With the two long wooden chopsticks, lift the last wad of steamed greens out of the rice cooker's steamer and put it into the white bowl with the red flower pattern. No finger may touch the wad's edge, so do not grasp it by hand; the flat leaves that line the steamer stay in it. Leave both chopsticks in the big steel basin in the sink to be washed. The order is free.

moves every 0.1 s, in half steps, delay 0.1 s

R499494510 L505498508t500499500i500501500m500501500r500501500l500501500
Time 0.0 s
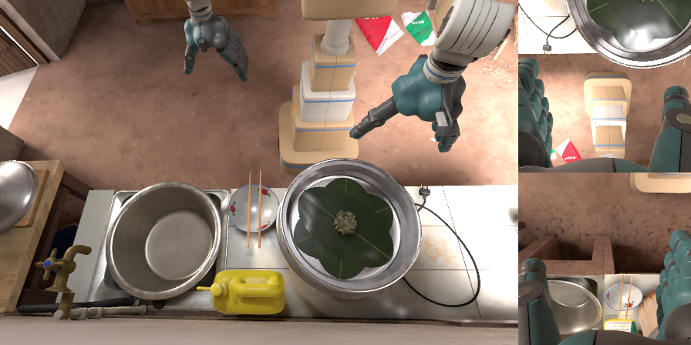C565 R454662423500600500600500498156t500404681i543593684m514593684r486593684l457593684e425582500 L574641340501600500400501502156t500597680i543407683m514407683r486407683l457407683e605601413

R489490495496494500500t500506500i500494500m500494500r500494500l500494500 L496498504498502504500t500494500i500506500m500506500r500506500l500506500
R475482472488482503500t500511500i500489500m500489500r500489500l500489500 L484500497493504509500t500488500i500512500m500512500r500512500l500512500
R466478455482474504500t500511500i500489500m500489500r500489500l500489500 L475502492491506513500t500488500i500512500m500512500r500512500l500512500
R461476449482472504500t500510499i500489500m500489500r500489500l500489500 L473502490491508515500t500489500i500511500m500511500r500511500l500511500
R459474447482470506500t500509499i500489500m500489500r500489500l500489500 L473502488490508517500t500490499i500511500m500511500r500511500l500511500
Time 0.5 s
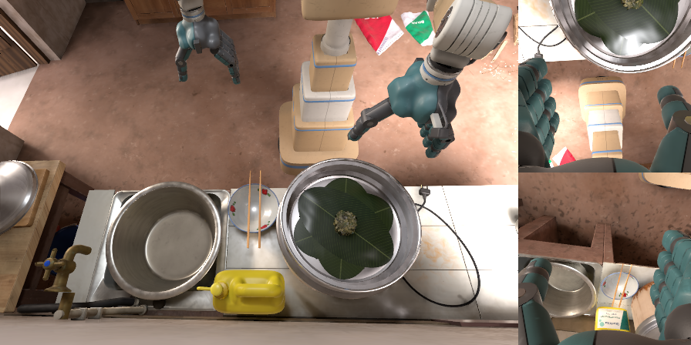C565 R447659412499599489599503515140t500415681i543581684m514581684r486581684l457581684e423589499 L569641337492600495400493507139t500585681i543420684m514420684r486420684l457420684e605602413

R459476447481470508500t500510499i500489500m500489500r500489500l500489500 L469502489490508519500t500490500i500511500m500511500r500511500l500511500
R459476447481470510500t500510499i500490499m500490499r500490499l500490499 L467498489490508519500t500490500i500511500m500511500r500511500l500511500
R459476447483470512500t500510499i500490499m500490499r500490499l500490499 L469494489488506517500t500490500i500511500m500511500r500511500l500511500
R461478449485470511500t500511500i500489500m500489500r500489500l500489500 L467494489488506519500t500490500i500511500m500511500r500511500l500511500
R461482449485468511500t500512500i500488500m500488500r500488500l500488500 L465492489490506519500t500490500i500511500m500511500r500511500l500511500
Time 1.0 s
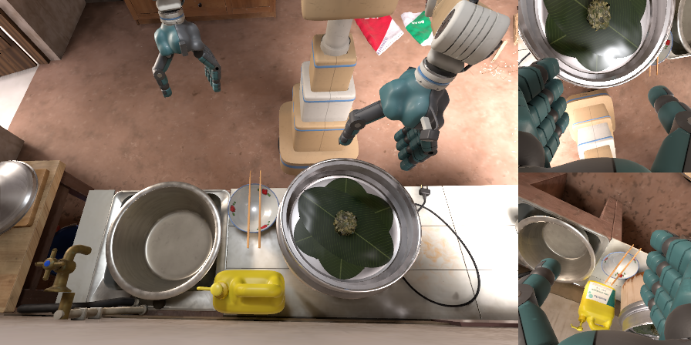C565 R435653396497596474589514543111t500428680i543565683m514565683r486565683l457565683e423601495 L558642332475596486404477515110t500572681i543436684m514436684r486436684l457436684e606606413

R463484451487468513500t500512500i500487500m500487500r500487500l500487500 L467490487488506519500t500490500i500511500m500511500r500511500l500511500
R466486453487470515500t500512500i500488500m500488500r500488500l500488500 L465486489488506521500t500490500i500511500m500511500r500511500l500511500
R470488455489470515500t500512500i500488500m500488500r500488500l500488500 L467486491488506521500t500490500i500511500m500511500r500511500l500511500
R472490454491468515500t500512500i500488500m500488500r500488500l500488500 L467484491488504519500t500490500i500512500m500512500r500512500l500512500
R476494454491468515500t500512500i500488500m500488500r500488500l500488500 L467484491488504521500t500490500i500512500m500512500r500512500l500512500
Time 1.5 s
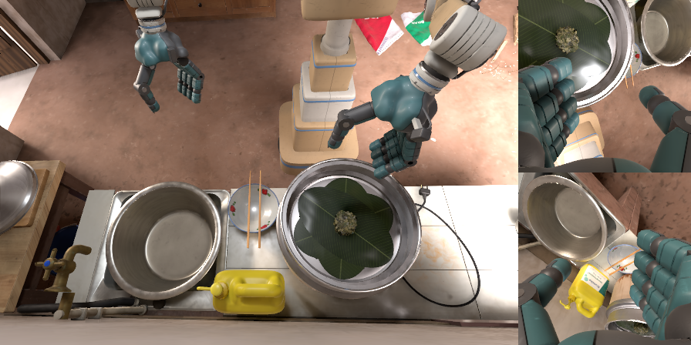C565 R425650381495593464569529566078t500443680i543547684m514547684r486547684l457547684e425613485 L547639327457588478410462524082t500559681i543452684m514452684r486452684l457452684e607610414

R480498458493468515500t500512500i500488500m500488500r500488500l500488500 L467478491488504521500t500490500i500512500m500512500r500512500l500512500
R486502459495468514500t500512500i500488500m500488500r500488500l500488500 L471478493488504521500t500489500i500513500m500513500r500513500l500513500
R490504459497468514500t500512500i500488500m500488500r500488500l500488500 L471476495488504521500t500489500i500513500m500513500r500513500l500513500
R495506462499468514500t500512500i500488500m500488500r500488500l500488500 L473476494490502519500t500488499i500513499m500513499r500513499l500513499
R501506462499468514500t500512500i500488500m500488500r500488500l500488500 L473474494490502519500t500488499i500512499m500512499r500512499l500512499
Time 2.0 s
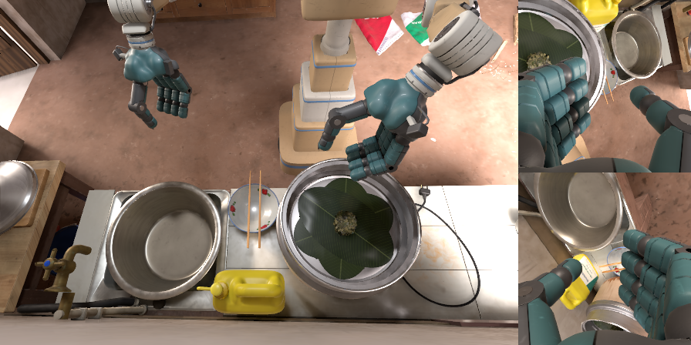C565 R421652368496592460541538583046t500458681i543530684m514530684r486530684l457530684e430622473 L538634323441575471420449531050t500546681i543470684m514470684r486470684l457470684e608613414

R505508463499468514500t500513500i500495500m500495500r500495500l500495500 L475472494488502519500t500487500i500506500m500506500r500506500l500506500
R511508465501468514500t500513500i500495500m500495500r500495500l500495500 L480472496490502519500t500488500i500505500m500505500r500505500l500505500
R515510465503468514500t500502500i500499500m500499500r500499500l500499500 L480472498490500519500t500488500
R519510466503468512500t500505498i500495499m500495499r500495499l500495499 L482472498490500519500i500501500m500501500r500501500l500501500
R525512468503468512500t500503500i500499500m500499500r500499500l500499500 L484472497492500519500t500495498i500503499m500503499r500503499l500503499
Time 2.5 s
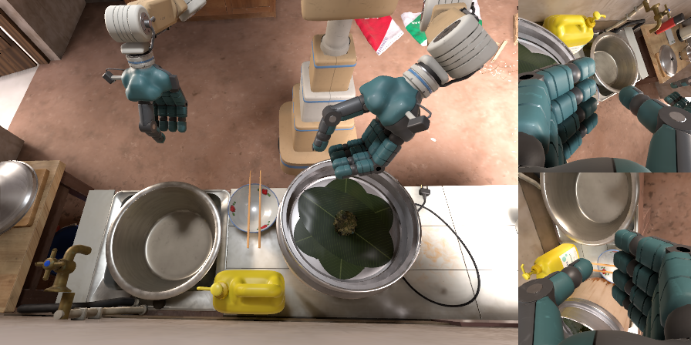C565 R423656357498592462508538592027t500469681i543522684m514522684r486522684l457522684e439628459 L530627319429561465430439538027t500531681i543478683m514478683r486478683l457478683e609617415

R527510469503468512500t500505499i500499500m500499500r500499500l500499500 L486470497491500517500t500498500i500501500m500501500r500501500l500501500
R532510471505466510500t500511497i500497499m500497499r500497499l500497499 L488470499491500517500t500498500
R534508473505466510500t500502500i500501500m500501500r500501500l500501500 L488470499491500517500t500492498i500502499m500502499r500502499l500502499
R538508474505468510500t500502500i500499500m500499500r500499500l500499500 L490470499491500517500t500498500i500499500m500499500r500499500l500499500
R538508474505468510500t500505498i500498499m500498499r500498499l500498499 L492470499491498515500t500498500i500501500m500501500r500501500l500501500
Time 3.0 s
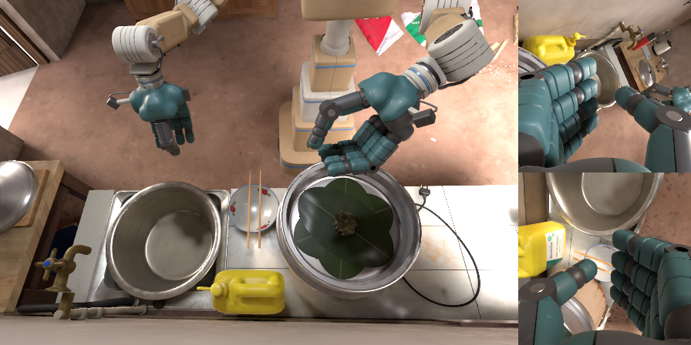C565 R431660348501594467474532591019t500476679i543521683m514521683r486521683l457521683e448629447 L526619317420546461440432543020t500526679i543480683m514480683r486480683l457480683e609619415

R540508476505466510500t500500501i500500501m500500501r500500501l500500501 L494470499491498515500t500494498i500503499m500503499r500503499l500503499
R542506478505466510500t500504499i500498500m500498500r500498500l500498500 L494470501493498515500t500499501i500499501m500499501r500499501l500499501
R544504480505468508500t500498502i500502501m500502501r500502501l500502501 L496472502493498515500t500497499i500501500m500501500r500501500l500501500
R549504482507468507500 L496470502493498515500t500494499i500502500m500502500r500502500l500502500
R549502484507466507500 L498472500493498515500t500501501i500499500m500499500r500499500l500499500
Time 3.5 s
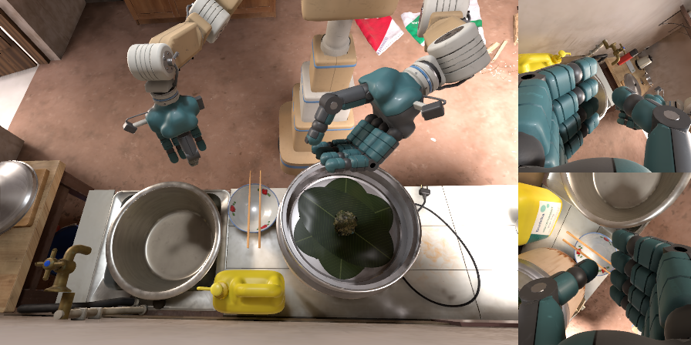C565 R443663341503596473444524579018t500477680i543520684m514520684r486520684l457520684e458628436 L523612315416532456448428546017t500523679i543481683m514481683r486481683l457481683e609622416

R551502483505466508500 L498472500493498515500
R549500486505466508500 L500474502493498515500
R551500487507466507500 L502470502495498514500t500502501
R551498489507468507500 L504472502495496512500i500499500m500499500r500499500l500499500
R553498491507468507500 L504474502495496512500
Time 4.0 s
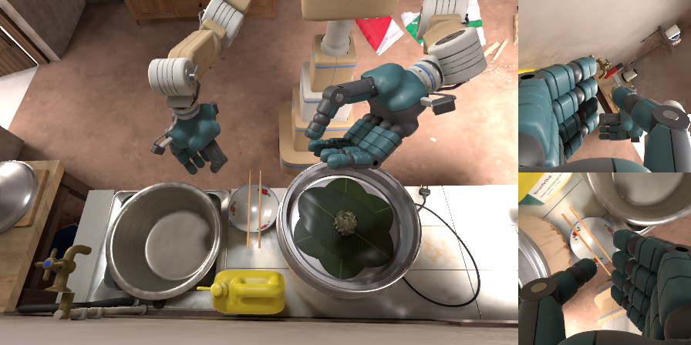C565 R456665336504598481419514558020t500475681i543521684m514521684r486521684l457521684e469626428 L523605313414519453457424549019t500524680i543479683m514479683r486479683l457479683e610624416

R554496493507466507500 L504476502495498512500
R554494495507466505500 L504472502495498512500
R554494497507466505500 L506474501495496512500
R552494499507466507500 L506474503495496512500
R554492499507466507500 L508474503495496512500
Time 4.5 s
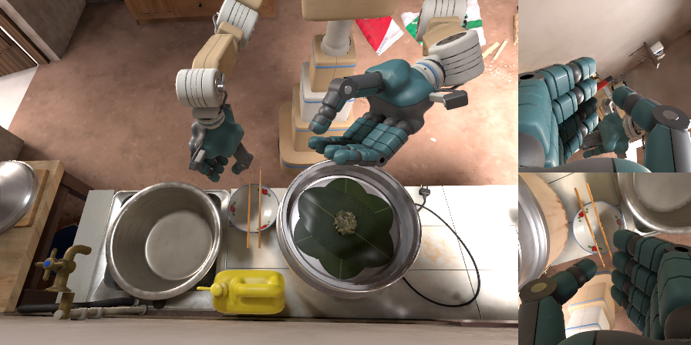C565 R470665333503599489404506528020t500475681i543521684m514521684r486521684l457521684e480622421 L523598312414507450464422551020t500524680i543479683m514479683r486479683l457479683e610626417

R554490501507466505500 L508476503495496512500
R549490504507470505500 L508478503497496510500
R543492504505474506500 L508480503497498510500
R531494507504482502500 L507484505
L505492506498498502500
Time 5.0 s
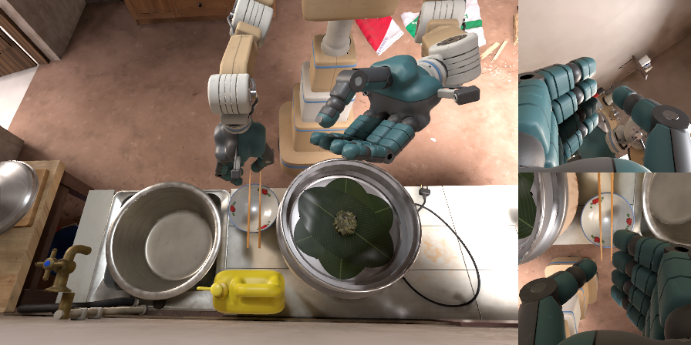C565 R481664332500600496400500502020t500475681i543521684m514521684r486521684l457521684e489618417 L525594310415497447470420553020t500524680i543479683m514479683r486479683l457479683e610628417

hold
R503496508
hold
hold
R505498508 L505500506
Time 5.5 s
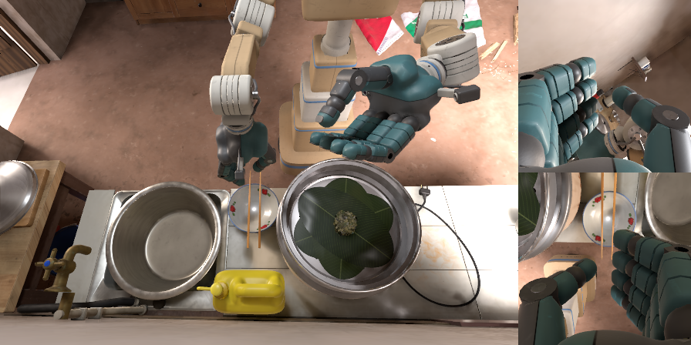C565 R481664332500600496400500502020t500475681i543521684m514521684r486521684l457521684e489618417 L525593310415497447470421553020t500524680i543479683m514479683r486479683l457479683e610628417

R503504508e509490493 L503506508e497490494
R503516510e509502493 L503514508e497502494
R503526510e509510493 L501524508e497512494
R503532508e511516491 L503532506e497520494
R503540508e511522491 L503540506e497528494
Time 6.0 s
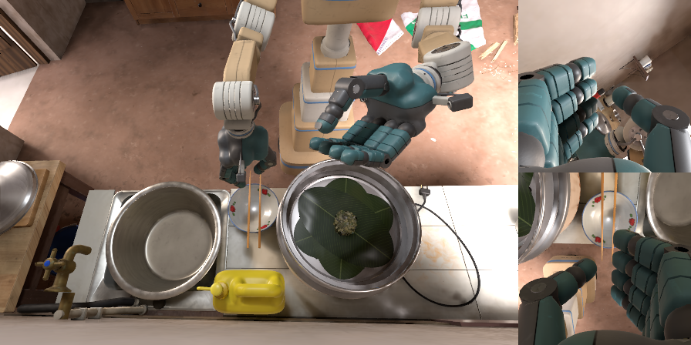C565 R481670333500600496400500502020t500475681i543521684m514521684r486521684l457521684e489625417 L525600310415497447470421553020t500524680i543479683m514479683r486479683l457479683e610634417

R503546508e509528493 L505548508e497532494
R505544506e509526493 L503544508e498530496
R505540508e511524491 L503540508e497528494
R503538508e509524491 L503538508e497526494
R503534508e509522491 L503534508e499524492
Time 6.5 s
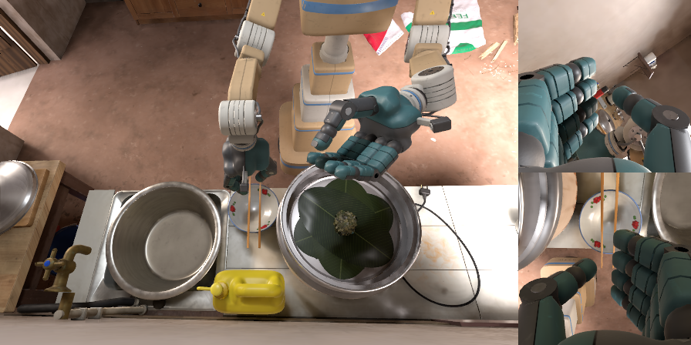C565 R482684333500600496400500502020t500475681i543521684m514521684r486521684l457521684e489638417 L525613310415497447470421553020t500524680i543479683m514479683r486479683l457479683e610647417

R503534506e509522491 L503534508e497526492
R503536506e509524491 L503538506e499528492
R503540506e509528491 L505540506e499530492
R503540506e509530491 L503540506e499530492
R503536508e507528491 L503536506e499530492
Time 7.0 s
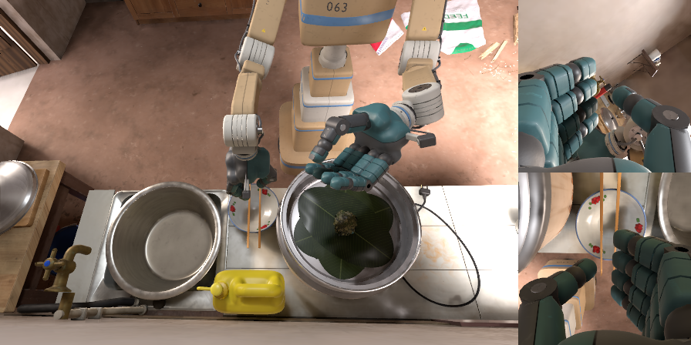C565 R482695332500600496400500502020t500475681i543521684m514521684r486521684l457521684e488650417 L525625310415497447470421553020t500524680i543479683m514479683r486479683l457479683e610660417

R503536508e507528491 L503536508e497530492
R503536506e509526491 L503534508e499528492
R503536506e509526491 L503538506e499530492
R503536506e507528491 L503536506e499530492
R503534506e507528489 L503534506e499530492
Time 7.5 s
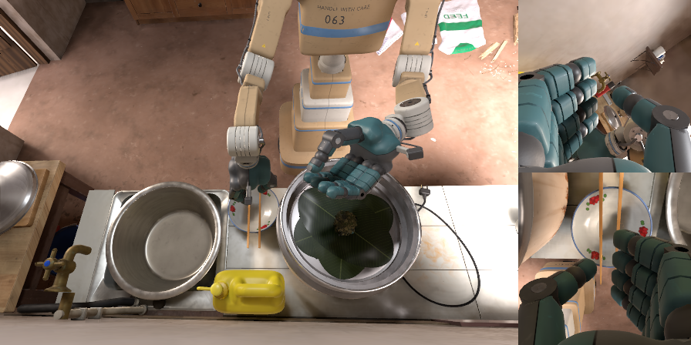C565 R481707333500600496400500502020t500475681i543521684m514521684r486521684l457521684e487663416 L525637310415497447470421553020t500524680i543479683m514479683r486479683l457479683e610672416

R503536506e507530489 L503536506e499532492
R503534506e507530489 L503536508e499532492
R503536506e507530489 L503536506e499532492
R502534504e507530489 L503534506e499532490
R502536504e505534489 L503534506e499534490
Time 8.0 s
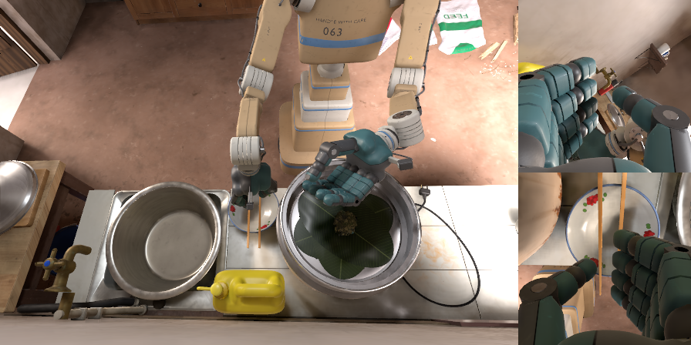C565 R482718333500600496400500502020t500475681i543521684m514521684r486521684l457521684e487676416 L525648310415497447470421553020t500524680i543479683m514479683r486479683l457479683e610685415

R503534506e505536489 L503534506e499536490
R503532506e505534489 L503532506e499534490
R502524504e505528488 L503524508e499528488
R502512504e507514489 L501512508e499516490
hold
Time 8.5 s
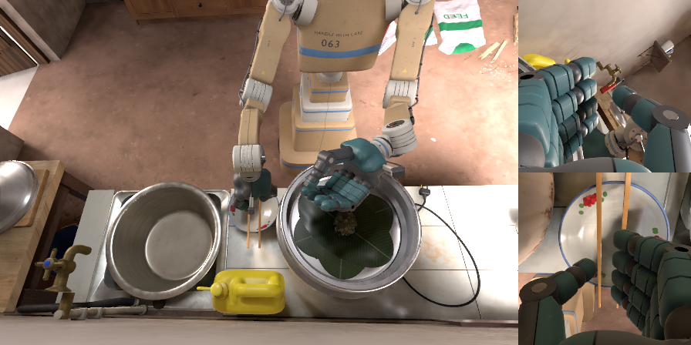C565 R482726333500600496400500502020t500475681i543521684m514521684r486521684l457521684e485688415 L525656310415497447470420553020t500524680i543479683m514479683r486479683l457479683e610696414

hold
R503498506
hold
L502500504
hold
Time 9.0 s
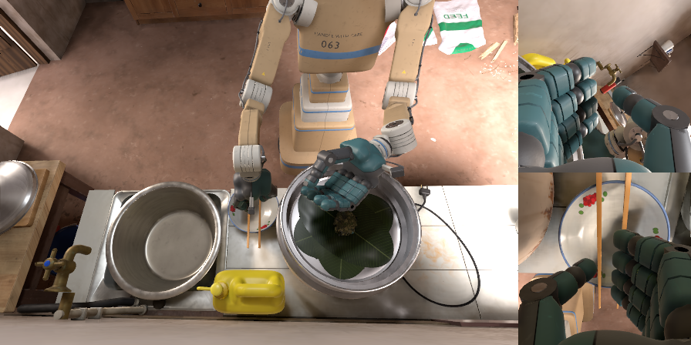C565 R481726333500600496400500502020t500475681i543521684m514521684r486521684l457521684e485688415 L525656311415497447470421553020t500524680i543479683m514479683r486479683l457479683e610696414

R507506509500500502500
R511524515504500502500
R514538519
R512542517504500500500
R507538513504500500500
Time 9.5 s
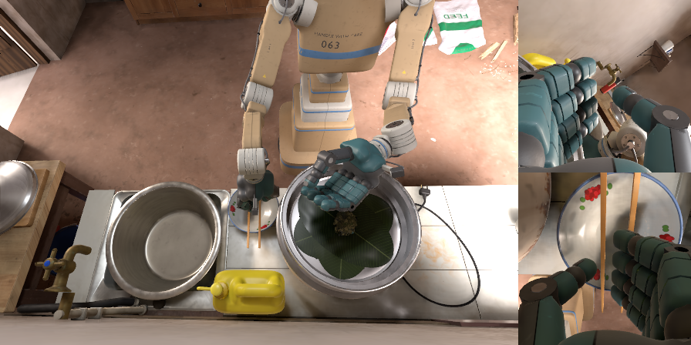C565 R484734335500600499400500502020t500475681i543521684m514521684r486521684l457521684e486693416 L525656311415497447470421553020t500524680i543479683m514479683r486479683l457479683e610696414

R505530508
R505518506
R502504504
hold
hold
hold
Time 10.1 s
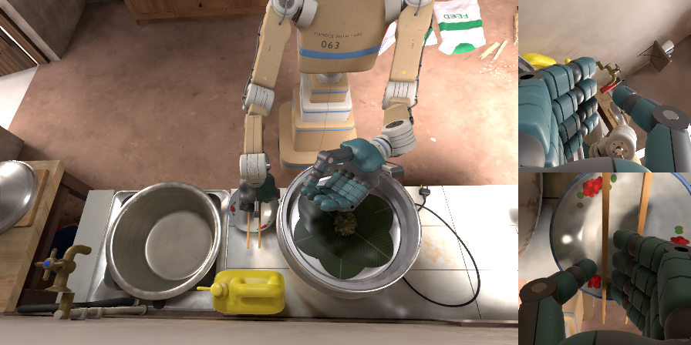C565 R484739336500600500400500502020t500475681i543521684m514521684r486521684l457521684e487695417 L525656311415497447470421553020t500524680i543479683m514479683r486479683l457479683e610696414

hold
R503496506
R505494508
R505492508
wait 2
Rt500501500i500499500m500499500r500499500l500499500
Rt500506500i500495500m500495500r500495500l500495500
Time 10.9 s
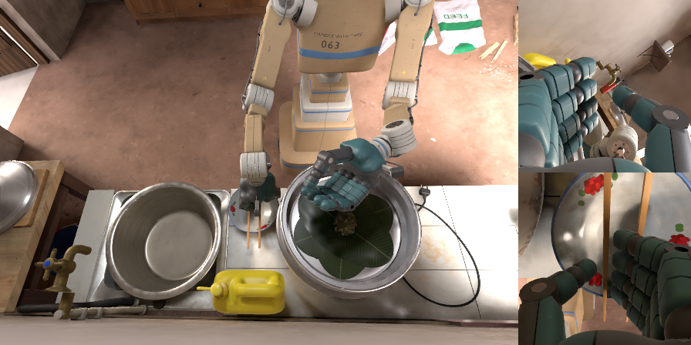C565 R484739336500600500400500502020t500475681i543521684m514521684r486521684l457521684e487696417 L525656311415497447470421553020t500524680i543479683m514479683r486479683l457479683e610696414

hold
Ri500495500m500495500r500495500l500495500
Rt500506500i500495500m500495500r500495500l500495500
Rt500506500i500495500m500495500r500495500l500495500
Rt500506500i500495500m500495500r500495500l500495500
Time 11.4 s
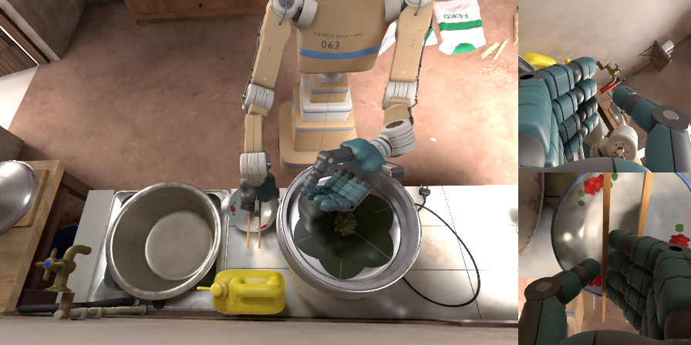C565 R484739336500600500400500502006t500482681i543514684m514514684r486514684l457514684e487696417 L525656311415497447470421553020t500524680i543479683m514479683r486479683l457479683e610696414

Rt500501500i500494500m500494500r500494500l500494500
Rt500505498i500498499m500498499r500498499l500498499
Rt500512495i500496498m500496498r500496498l500496498
Rt500520490i500494496m500494496r500494496l500494496
Rt500521489i500492496m500492496r500492496l500492496
